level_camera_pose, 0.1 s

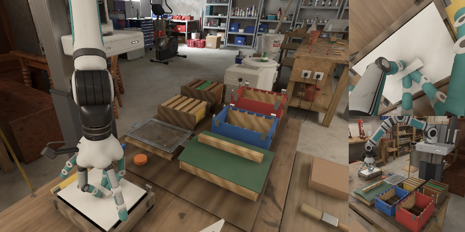R -170 397 373, -5 100 -6, 54 8 83, 12, tips 0 -16 147, 104 -34 136, 8 11 146, -7 11 146, -104 -34 136. Base. Camera 467, 0 47 88, 100 -1 0
R457599343495600494554508583012t500500500i500500500m500500500r500500500l500500500 B500500500

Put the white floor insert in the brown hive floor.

R458602343494600494554509583000t500502498i500499500m499498499r502498499
